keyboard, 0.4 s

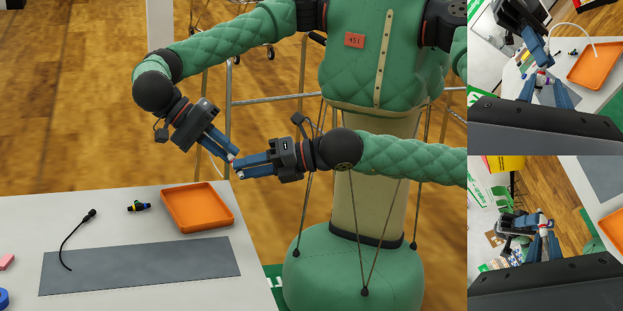R 1 581 1221, 78 58 -23, -54 82 20, 14. L 26 602 1192, -95 29 12, 31 79 54, 35. Camera 785, 1 43 90, 100 -1 0

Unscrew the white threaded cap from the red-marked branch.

R> w1 k14 q18 j35 x14 L> d1 r1 x35
